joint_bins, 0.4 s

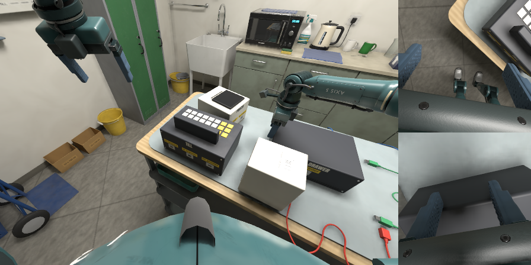R joints 94 44 -109 75 -82 73 -33, 556 -302 110, 3 2 -100, 88 -48 2, 60. L joints 123 49 -99 101 -77 92 50, 482 234 369, 27 -1 -96, -1 -100 1, 105. Torso joints 479. Base. Head 0 45. Camera 112 3 539, 71 -1 -71, -1 -100 0

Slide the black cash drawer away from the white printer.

128 125 129 127 128 128 128 139 128 128 128 128 128 128 127 243 128 128 128 128 128 128
